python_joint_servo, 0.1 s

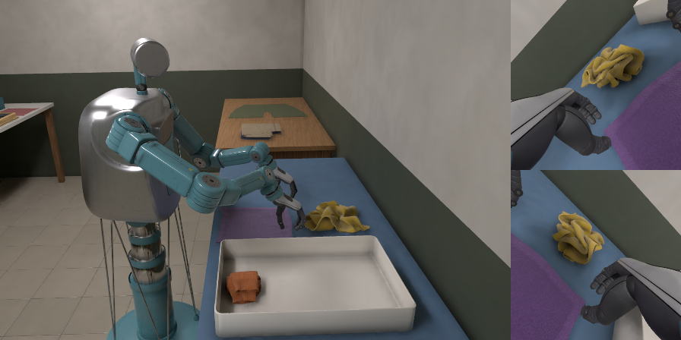R joints 66 29 -81 88 32 -65 66, 563 -126 62, -3 0 -100, 100 2 -3, 35, tips 15 22 124, 21 72 125, 4 72 125. L joints 35 9 -31 87 6 -76 29, 562 125 54, -3 0 -100, -100 3 3, 36, tips 15 -21 124, 21 -72 125, 4 -72 125. Torso joints 344. Base. Camera 426 -1418 791, 1 93 -37, 100 -2 -2
right.servo_j([1.146, 0.511, -1.420, 1.530, 0.561, -1.137, 1.153])
right.gripper.move(0.035)
right.move_thumb(0.015, 0.022, 0.124)
right.move_index(0.021, 0.072, 0.125)
right.move_middle(0.004, 0.072, 0.125)
left.servo_j([0.609, 0.162, -0.534, 1.515, 0.099, -1.334, 0.505])
left.gripper.move(0.036)
left.move_thumb(0.015, -0.021, 0.124)
left.move_index(0.021, -0.072, 0.125)
left.move_middle(0.004, -0.072, 0.125)
torso.move(0.344)
base.move(0.000, 0.000, 0.000)

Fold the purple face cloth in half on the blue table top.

right.servo_j([1.136, 0.472, -1.423, 1.483, 0.539, -1.140, 1.182])
right.move_index(0.021, 0.071, 0.125)
left.servo_j([0.636, 0.159, -0.566, 1.478, 0.098, -1.317, 0.544])
left.move_middle(0.004, -0.072, 0.126)
